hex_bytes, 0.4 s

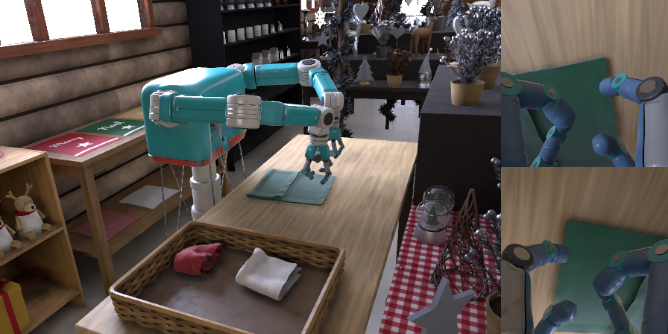R 185 555 1288, -6 100 2, -57 -5 82, 37, tips 0 -28 121, 19 0 91, 0 23 123, -19 0 91. L 260 556 1495, -6 100 3, 98 5 21, 37, tips 0 27 121, 19 0 91, 0 -23 123, -19 0 91. Base. Camera 1445, -2 36 93, 100 7 0

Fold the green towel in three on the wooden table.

81E7AF8167D780F27AB4480080080080080080080080080080080080079783080A831808D92B4B800800800800800800800800800800800800800800800
